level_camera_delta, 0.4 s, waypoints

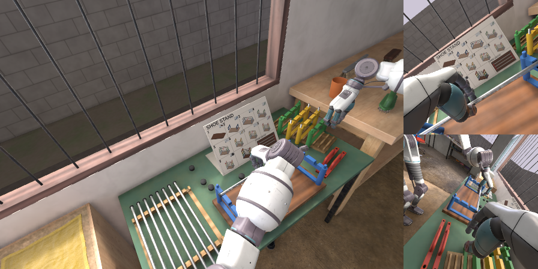R 545 705 768, 0 100 0, -90 0 -44, 19, tips 21 38 153, 34 77 155, 9 78 155. L 166 767 584, -2 100 3, 51 3 -86, 8, tips 22 -42 153, 34 -71 154, 9 -71 154. Base. Camera 918, -9 67 74, 99 13 0

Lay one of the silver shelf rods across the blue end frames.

R500500500500500500499t500500499i500500500m500500500 L500503500500500500502t500501500i500499500m500499500 B500500500
